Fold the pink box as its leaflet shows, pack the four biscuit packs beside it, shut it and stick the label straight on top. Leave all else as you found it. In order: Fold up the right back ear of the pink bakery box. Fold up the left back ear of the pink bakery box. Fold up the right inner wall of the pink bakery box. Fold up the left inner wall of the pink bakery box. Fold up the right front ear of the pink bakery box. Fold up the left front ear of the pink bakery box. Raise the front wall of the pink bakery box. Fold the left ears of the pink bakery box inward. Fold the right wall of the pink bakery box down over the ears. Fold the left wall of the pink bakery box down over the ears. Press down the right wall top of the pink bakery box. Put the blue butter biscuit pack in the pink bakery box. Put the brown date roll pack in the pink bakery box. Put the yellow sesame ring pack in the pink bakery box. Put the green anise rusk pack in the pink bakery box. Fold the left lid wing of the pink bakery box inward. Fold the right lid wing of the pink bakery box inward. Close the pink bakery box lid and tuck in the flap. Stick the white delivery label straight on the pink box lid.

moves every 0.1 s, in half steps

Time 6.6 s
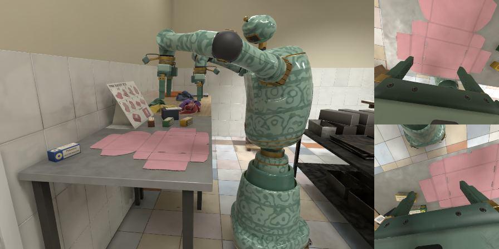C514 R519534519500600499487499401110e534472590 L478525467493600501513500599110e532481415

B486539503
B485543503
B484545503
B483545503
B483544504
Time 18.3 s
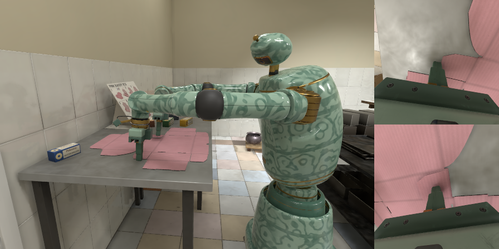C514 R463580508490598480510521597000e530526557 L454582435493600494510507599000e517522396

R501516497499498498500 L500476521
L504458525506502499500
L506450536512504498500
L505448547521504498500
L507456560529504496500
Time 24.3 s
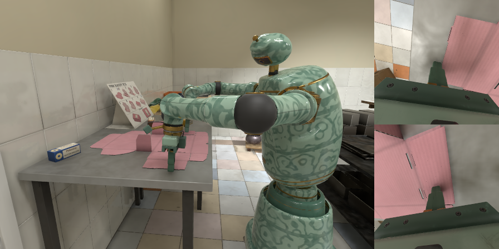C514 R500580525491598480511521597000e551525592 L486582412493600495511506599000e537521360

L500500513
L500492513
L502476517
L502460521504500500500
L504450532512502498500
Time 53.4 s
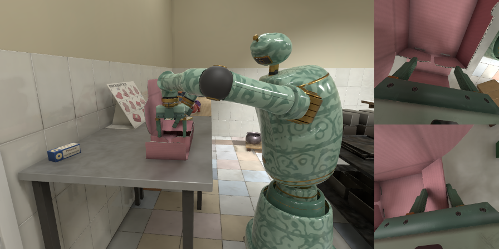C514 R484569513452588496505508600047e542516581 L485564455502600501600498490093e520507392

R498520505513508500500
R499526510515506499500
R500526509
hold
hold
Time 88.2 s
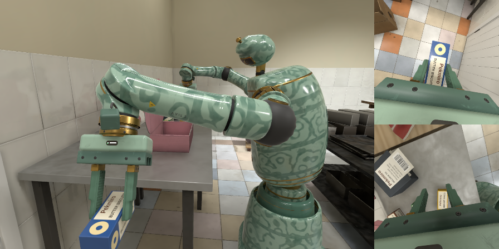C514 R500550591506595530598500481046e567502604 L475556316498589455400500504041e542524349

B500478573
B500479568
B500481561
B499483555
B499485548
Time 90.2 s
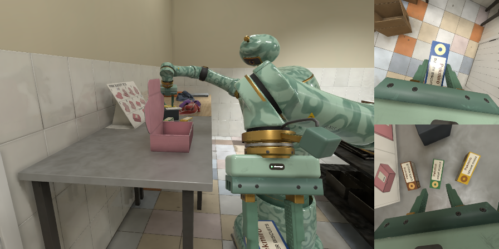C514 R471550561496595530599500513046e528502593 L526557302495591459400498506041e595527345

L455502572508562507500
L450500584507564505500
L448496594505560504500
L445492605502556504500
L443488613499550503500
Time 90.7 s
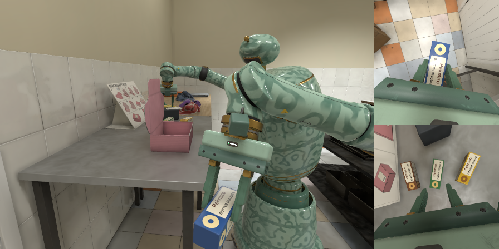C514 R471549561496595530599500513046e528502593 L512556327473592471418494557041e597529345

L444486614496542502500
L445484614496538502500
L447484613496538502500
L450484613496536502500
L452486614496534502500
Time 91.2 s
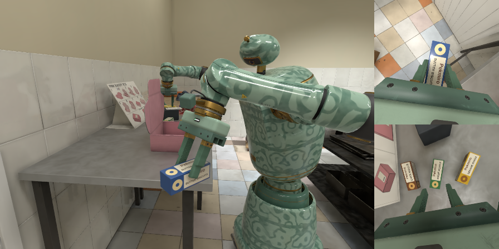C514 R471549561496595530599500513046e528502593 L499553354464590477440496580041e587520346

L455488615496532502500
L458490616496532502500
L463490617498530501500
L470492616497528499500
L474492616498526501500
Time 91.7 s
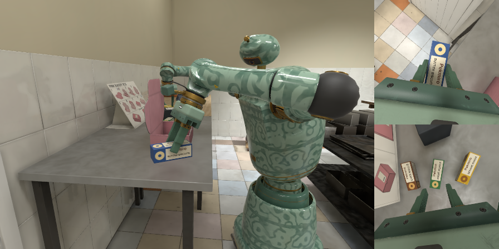C514 R471550561496595530599500513046e528502593 L488551388458589485466500594041e570511350

L477494617498524501500e434466533
R489502506 L481496617500522500500e432468539
R472506515 L484498618500520500500e431472544
R461508521 L488500618501520502500e432476550
R459508520500502500500 L490500617501518502500
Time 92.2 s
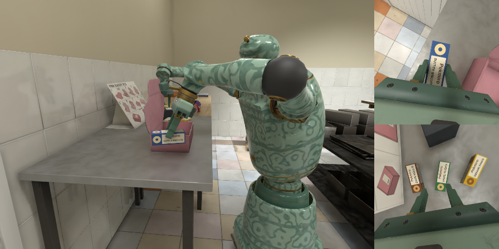C514 R466551564496595530599500513046e526503591 L483551416455589492484500599041e552503362

R460506519 L492498616500518500500
R460506519 L493498617502516499500
R461508521501500502500 L494500619503516501500
R460508522 L493500617501516502500
R460506519 L492500616501518502500
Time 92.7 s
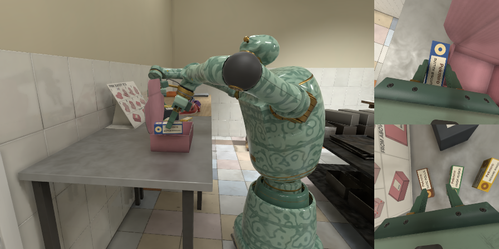C514 R454553570497595530599499512046e521505586 L481551450455589500501500600041e534499380

R460506519501502502500 L492502616501518502500
R460506519 L495522596501514502500
R460506519 L499546569500508500500e468516554
R471504513 L500542538
R489500506 L500518516
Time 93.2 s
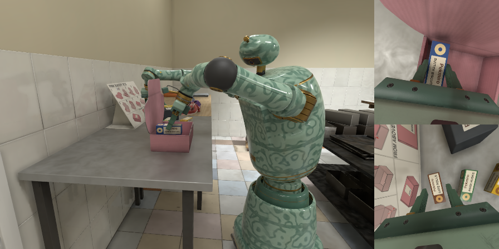C514 R444555574497595530599499511046e516507579 L480559469455589504510501600041e524501396

hold
L502498499
hold
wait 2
R499496498 L501498497
hold
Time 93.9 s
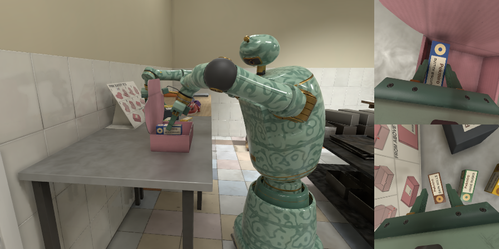C514 R444555574497595531599500511046e516507578 L480559469455589504509500600041e524502397

R502498499
hold
hold
L503522501
L503546501
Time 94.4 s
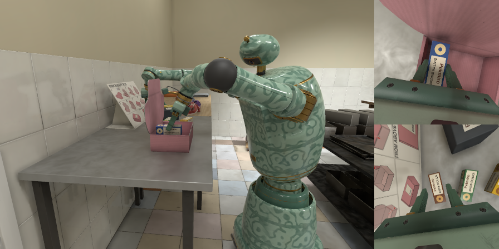C514 R445555574497595531599500511046e516507578 L480561468455589504509500600041e524503397

L502558499
L502554499
L503544501
L503530501
L502516499501502502500
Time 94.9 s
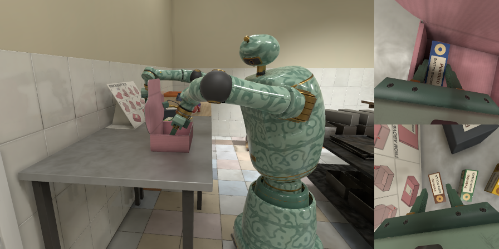C514 R444555574497595531599500511046e516507578 L480574468455589504509500600041e521510397

L501506497
hold
hold
hold
L502498499500500500514
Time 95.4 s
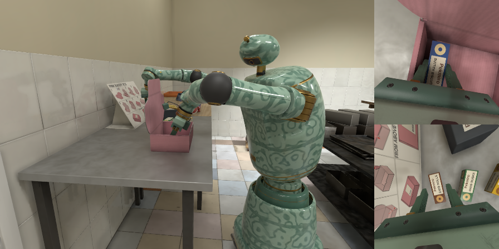C514 R444555574497595531599500511046e516507578 L480575468455589505510500599042e521511396

L502498499500500500505
hold
hold
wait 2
R500530500500498500529 L501472502
R496562502 L501444502
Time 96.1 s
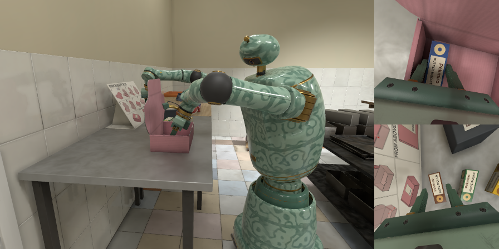C514 R444557574496595531599500512048e516508579 L480573468454589505510500599046e522510396

R495578503500498500500 L501432502
R496572502500496500500 L500432500
R500560500 L500432500
R500544500 L503438501
R500522500 L503460501
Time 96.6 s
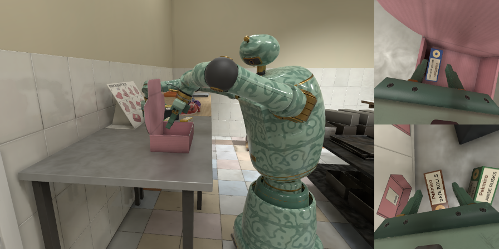C514 R443575574496595531599499514075e514518580 L480555468455589505510500599046e525500396

R502506499
L500498500
hold
R501498502
hold
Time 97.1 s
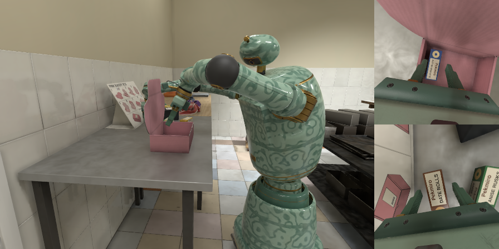C514 R443576575496595531599500514075e514519580 L480554468455589505510500599046e525499396

hold
R501498502
hold
hold
hold
R502498499501500502461
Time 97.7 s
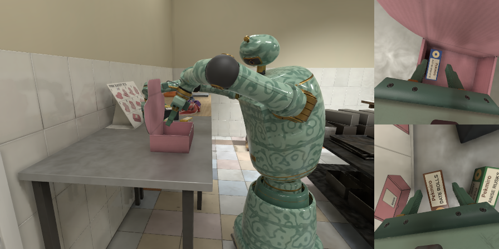C514 R443576575496595531599500514074e514519580 L480554468455589505510500599046e525499396

hold
hold
hold
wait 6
R502454499 L505486468505514493500
R502410499 L509474436509530488500
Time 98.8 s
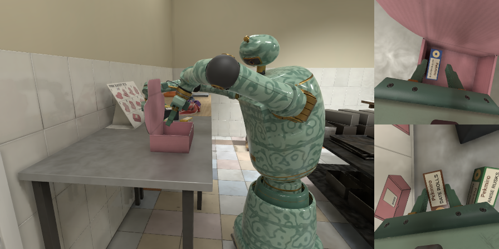C514 R443573575496595531599500514041e515517580 L480553466457590507514499599046e526500393

R510386493500496500500 L511468419511538487500
R523396488499490498500 L510470422510538485500
R549430478499478498500 L509470425510538485500
R576464464499466498500 L508468423510538485500
R597486452499456498500 L505466420509542488500
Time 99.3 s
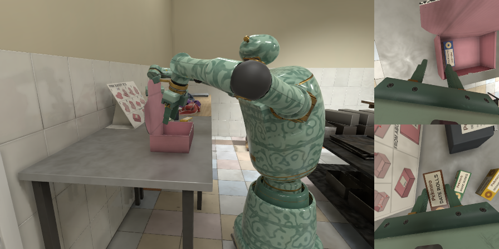C514 R453552570490595530596500529041e522504587 L482545445475593528546486588046e539505371

R607496445499450498500 L496462420510546493500
R612502442499448498500 L483460425508550498500
R610502438498448496500 L469458430505552504500
R600500428498448496500 L459458440504554512500
R586500415499450498500 L454458448502554517500
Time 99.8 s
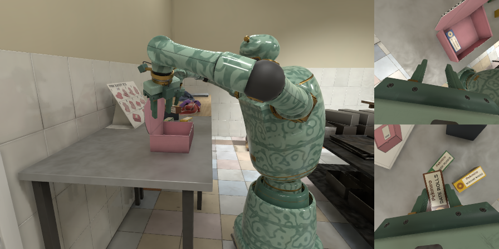C514 R478551556479595524575500566041e534504601 L478535427490591541577481561046e543504368

R562500401499454498500 L448460451501552520500
R538500389499458498500 L444460455501552522500
R513502381499464498500 L441462457501552522500
R497502381499468498500 L446466459500548521500
R488500381497472499500 L466478475499530514500
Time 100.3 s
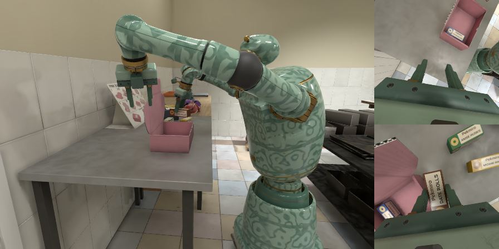C514 R488551525472595514543499590041e524501587 L462524413496588547599497513046e533498382

R486500381497472499500 L489490492
R486500381498472501500 L500496500498502501500
R486502381498472501500e463494402
R485506383498474501500e472494406
R487514391498476501500e474510410
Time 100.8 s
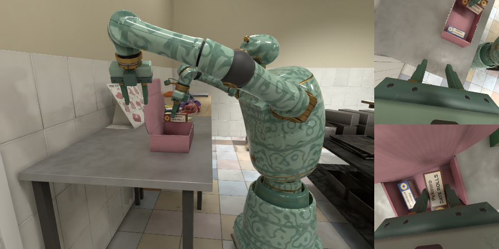C514 R484552494470595507519499598041e513499562 L461523412497588547600500508046e532497385

R492540422498482501500e478528437
R495572457498490501500
R498586483 L501498502
R503584496
R504564500
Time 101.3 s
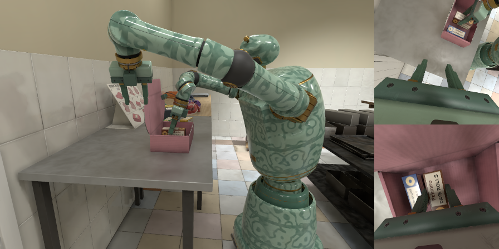C514 R482567483469595504511499599041e508509553 L461523412496588547600500508046e532498385

R503540496
R500518484
R498506471
R499500478
hold
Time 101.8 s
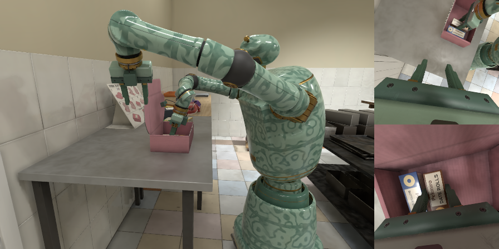C514 R482575479469595504511500599041e506513548 L461523412496588547600500508046e532498385

hold
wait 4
L503498501
hold
hold
hold
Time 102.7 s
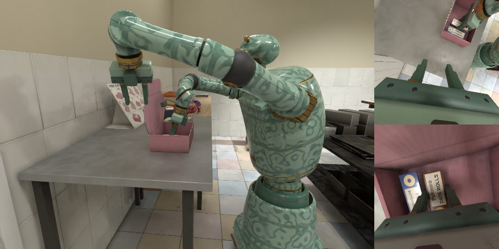C514 R482575479469595503511500599041e506513549 L461523412496588547600500508046e532498385

R502498499500500500514
R502498499500500500505
hold
R501500502
hold
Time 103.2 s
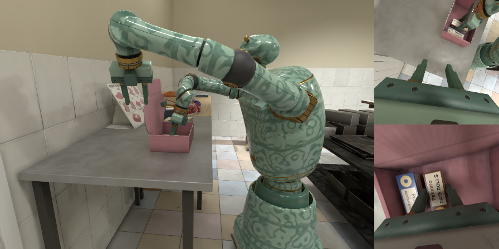C514 R482575479469595503511500599046e506513549 L461523412496588547600500508046e532498385

hold
hold
R499456498
R498416501
R502400508500494500500
R508412523500488500500
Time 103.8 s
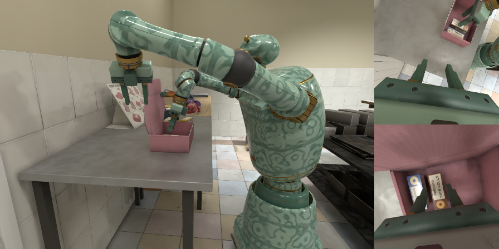C514 R482561479469595503509500600046e508505550 L461523412496588547600500508046e532498385

R520442553499474498500
R530472581499460498500
R540490599500452500500
R543494604502448499500
R543494606501446497500
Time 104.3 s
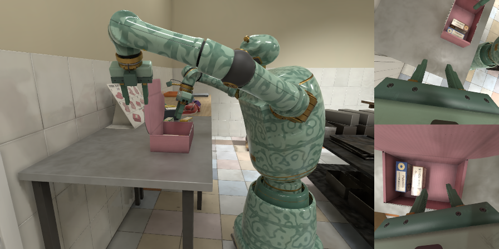C514 R490553500470595492474500596046e517502577 L461523412497588547600500508046e532498385

R538494609501446497500
R525496609500444500500
R507500610500442500500
R486504610501442497500
R466506605501442497500
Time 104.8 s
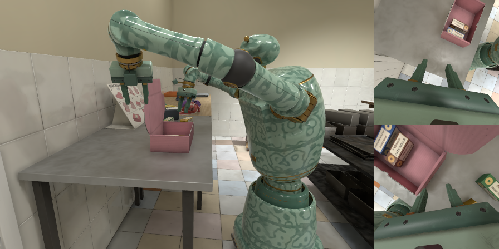C514 R493552529478595478429500570046e538511606 L461523412496588547600500508046e532498385

R448510598502444499500
R438510595500446500500
R434510592500448500500
R436510584501452502500
R460508553503470501500
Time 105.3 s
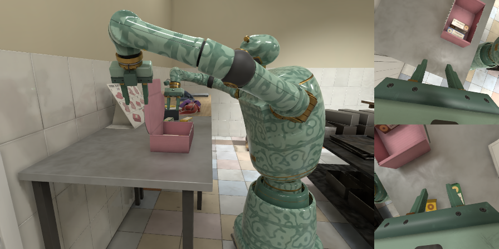C514 R478554554491595469404500528046e543515610 L461523412496588547600500508046e532498385

R485504519
hold
hold
hold
hold
B499502496
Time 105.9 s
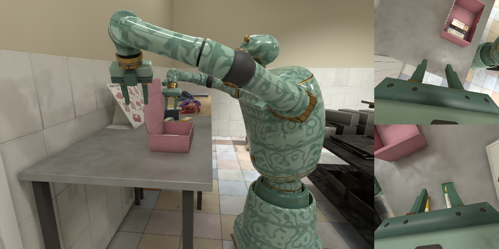C514 R476555556493595470403500524046e542515609 L461523412496588547600500508046e532498385

B495507482
B491514463
B488520450
B486521446
B487519451
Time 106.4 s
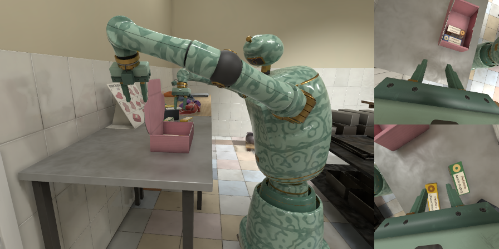C514 R492555568489595471407500537046e564515612 L458523427503588547600500494046e524498391

B491514465
B496507483
hold
hold
hold
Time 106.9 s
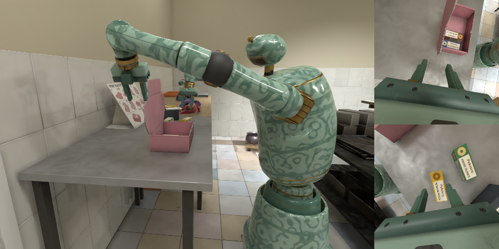C514 R500555573487595472410500543046e575515611 L457523435506588547599500488046e521498394

hold
hold
hold
hold
R499530498500500500528
R495564496
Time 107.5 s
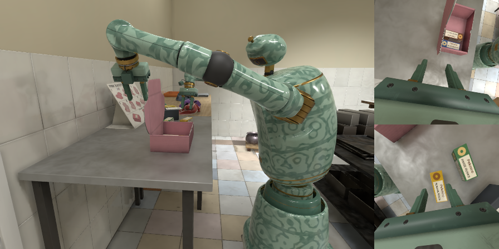C514 R499557573487595472410500543051e575515612 L457523434506588547599500488046e521498394

R495578496
R495574496
R498560496
R501544497
R502522499
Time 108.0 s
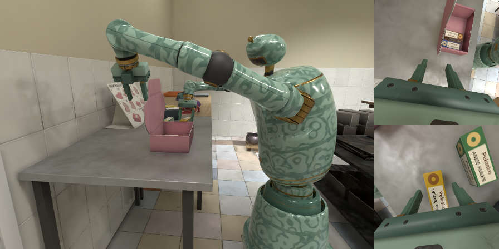C514 R498575572487595472410500543074e574522612 L457523435506588547599500488046e521498394

R503506501
hold
hold
R502498499500500500461
hold
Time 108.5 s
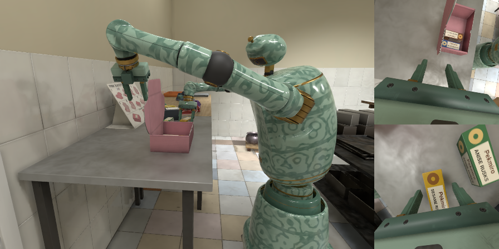C514 R498576572487595472410500543070e574522612 L457523435506588547599500488046e521498394

hold
hold
hold
hold
R500456500
R499414498
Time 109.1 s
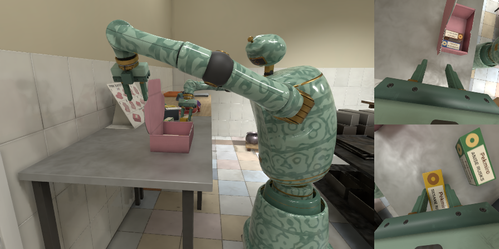C514 R498570572487595472410500543041e574521612 L457523435506588547599500488046e521498393

R499396494500502500500
R498402483500506500500
R492428459500518500500e482468487
R487458430500530500500e473474483
R483480409500540500500e460480476
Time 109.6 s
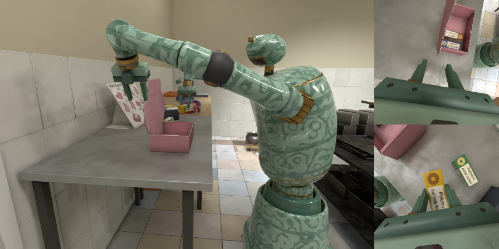C514 R496552561483595475418500557041e570513609 L457523435506588547599500488046e521498394

R480492399500546500500
R480498395500548500500
R481500392501548502500
R482500394501548502500
R482500394498548501500
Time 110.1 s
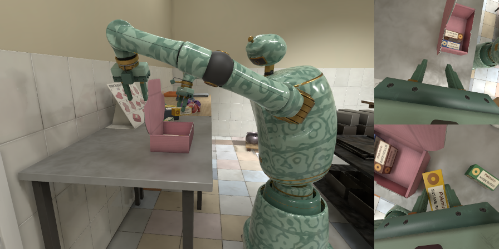C514 R490552533474595485451500587041e554509597 L457523435506588547599500488046e521498394

R482500394498548501500
R480498395501548502500
R480498395501548502500
R483500396499548503500
R484506399499548503500
